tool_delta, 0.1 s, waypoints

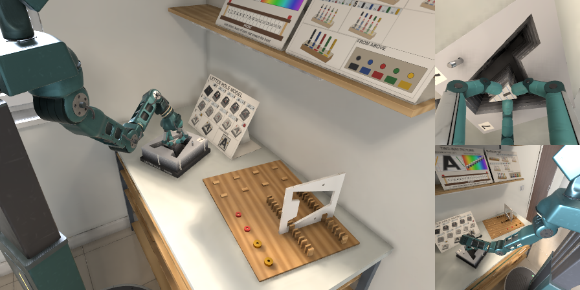R -199 790 1211, 1 100 3, -100 1 3, 19, tips 0 -19 135, 14 8 136, -16 9 135. Base. Camera 1713, 0 55 83, 100 -1 0

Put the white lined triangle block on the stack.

R500501502500501500486t500508496i491494495m510490492 B500500500
